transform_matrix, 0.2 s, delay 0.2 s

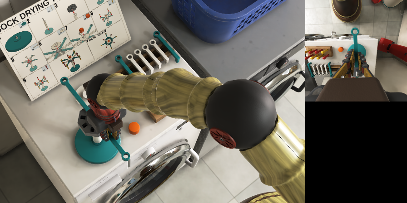R 586 17 240, -1 0 -100, 23 97 -1, 11. Base. Camera 253 343 1496, 22 -35 -91, -78 -62 5
matrix: -0.974 0.227 -0.006 0.586 0.227 0.974 -0.004 0.017 0.006 -0.005 -1.000 0.240; gripper: 0.011
base: 0.000 0.000 0.000

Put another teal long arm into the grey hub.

matrix: -0.974 0.227 -0.007 0.586 0.227 0.974 -0.004 0.017 0.006 -0.005 -1.000 0.231; gripper: 0.000
